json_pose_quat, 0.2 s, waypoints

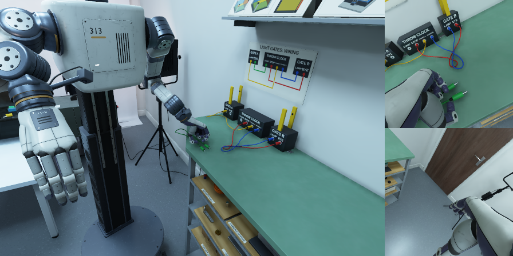R 455 -252 262, 0 0 -100, 100 0 0, 96, tips 15 -12 123, 21 106 124, 4 106 125, -13 107 122, -28 104 102. L 242 323 27, 25 -7 -96, -26 -97 0, 10, tips 17 -29 106, 17 -65 108, 6 -44 74, -10 -40 66, -21 -39 59. Base. Camera 860 -307 546, -65 61 -45, 67 74 5
{"right": {"position": [0.455, -0.252, 0.262], "rotation": [0.000, 0.707, 0.707, 0.000], "gripper": 0.096, "thumb": [0.015, -0.012, 0.123], "index": [0.021, 0.106, 0.124], "middle": [0.004, 0.106, 0.125], "ring": [-0.013, 0.107, 0.122], "little": [-0.028, 0.104, 0.102]}, "left": {"position": [0.242, 0.323, 0.027], "rotation": [0.016, 0.983, -0.129, 0.132], "gripper": 0.010, "thumb": [0.017, -0.029, 0.106], "index": [0.017, -0.065, 0.108], "middle": [0.006, -0.044, 0.074], "ring": [-0.010, -0.040, 0.066], "little": [-0.021, -0.039, 0.059]}, "base": [0.000, 0.000, 0.000]}

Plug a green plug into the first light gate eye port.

{"right": {"position": [0.456, -0.252, 0.261]}, "left": {"position": [0.252, 0.320, 0.011], "rotation": [0.017, 0.982, -0.133, 0.132]}}
